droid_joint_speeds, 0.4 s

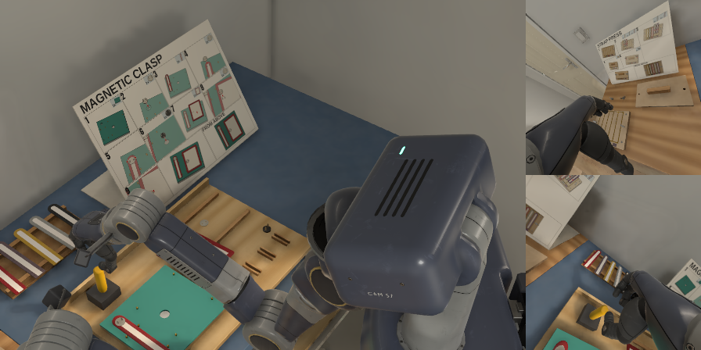R joints 40 30 -16 96 -2 -84 15, 516 -448 124, 7 -5 -100, 78 -62 9, 17, tips 18 25 111, 17 71 115, 6 43 81, -10 40 66, -22 39 60. L joints -53 64 30 81 -45 -98 7, 547 -42 267, 0 0 -100, -100 0 0, 96, tips 15 12 123, 21 -106 124, 4 -106 125, -13 -107 122, -28 -104 102. Torso joints 582. Base. Camera 206 420 1167, 0 -73 -69, -100 0 0

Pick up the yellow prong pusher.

[0.00, 0.00, 0.00, 0.00, 0.00, 0.00, 0.00, 0.00, -0.006, -0.068, 0.011, 0.015, 0.057, 0.007, 0.002, 0.131, 0.074, 0.000, 0.000, 0.000, 0.000, 0.000, 0.000, 0.00, 0.00, 0.00, 0.00, 0.00, 0.00, 0.00, 0.00, 0.000, 0.000, 0.000, 0.000, 0.000, 0.000, 0.000, 0.000, 0.000, 0.000, 0.000, 0.000, 0.000, 0.000, 0.000, 0.000, 0.000, 0.000, 0.000]
